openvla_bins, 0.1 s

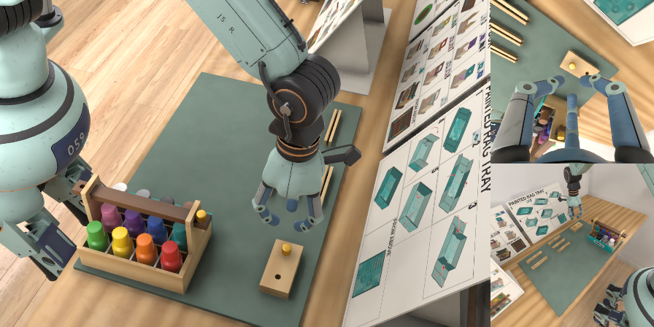R 70 83 881, -2 70 71, -27 68 -68, 28, tips 0 -22 147, 19 11 146, -20 11 146. Base. Camera 821, 2 -70 -72

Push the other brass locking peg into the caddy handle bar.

128 138 139 128 128 128 51 128 128 128 128 128 128 128 128 128 128 128 128
